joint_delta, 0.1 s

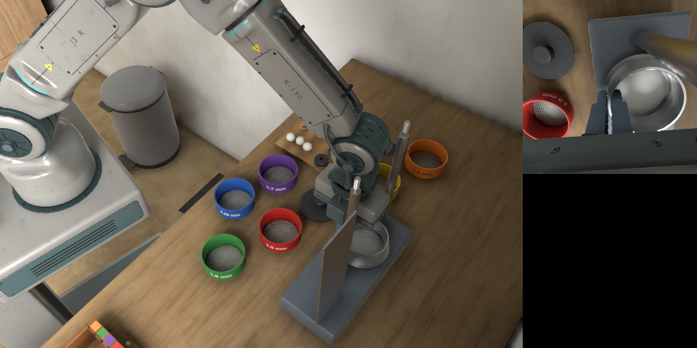R joints 35 42 -18 97 18 43 -75, 416 -404 77, 0 0 -100, 22 -97 0, 4. Torso joints 523. Base. Camera 58 -698 822, 33 51 -79, 80 -60 -5

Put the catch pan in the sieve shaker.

R500500500500500500501514 B500500500
